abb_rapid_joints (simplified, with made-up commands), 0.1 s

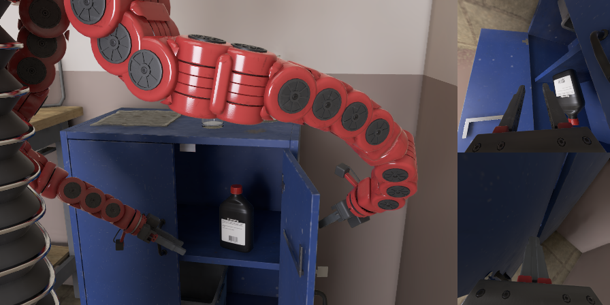R joints 63 26 -22 -8 45 -23 54, 600 -194 740, 14 74 -65, 99 -14 6, 0. L joints -19 -13 21 24 61 -1 -24, 408 165 594, 72 -34 -60, 43 90 0, 37. Torso joints 635. Camera -174 -748 1187, 62 73 -27, 76 -65 -1
T_ROB_R: MoveAbsJ [63.2,26.3,-22.1,-7.5,44.7,-22.7,53.9], v10, fine, tool0;
T_ROB_R: g_MoveTo 0.0;
T_ROB_L: MoveAbsJ [-18.6,-12.8,20.8,24.0,61.5,-1.2,-23.7], v10, fine, tool0;
T_ROB_L: g_MoveTo 37.0;
Set_torso [635.2];

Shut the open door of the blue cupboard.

T_ROB_R: MoveAbsJ [56.7,25.3,-18.2,-7.1,38.6,-22.4,54.0], v300, fine, tool0;
T_ROB_L: MoveAbsJ [-42.5,-15.5,16.0,20.9,63.2,7.7,-18.2], v1000, fine, tool0;
T_ROB_L: g_MoveTo 33.0;
